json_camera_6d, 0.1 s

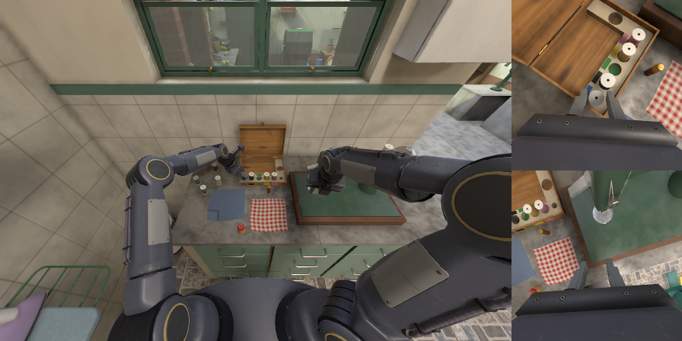R 237 80 653, 6 48 88, 97 17 -16, 35. L -64 12 915, 44 41 80, 50 63 -60, 35. Base. Camera 740, 0 -69 -73
{"right": {"position": [0.237, 0.080, 0.653], "rotation": [0.220, -0.861, 0.458, 0.974, 0.166, -0.155], "gripper": 0.035}, "left": {"position": [-0.064, 0.012, 0.915], "rotation": [0.746, -0.661, -0.076, 0.496, 0.629, -0.598], "gripper": 0.035}, "base": [0.000, 0.000, 0.000]}

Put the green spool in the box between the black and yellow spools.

{"right": {"position": [0.237, 0.080, 0.653], "rotation": [0.220, -0.861, 0.458, 0.974, 0.166, -0.156], "gripper": 0.035}, "left": {"position": [-0.082, 0.002, 0.895], "rotation": [0.733, -0.679, -0.042, 0.535, 0.614, -0.581], "gripper": 0.035}, "base": [0.000, 0.000, 0.000]}
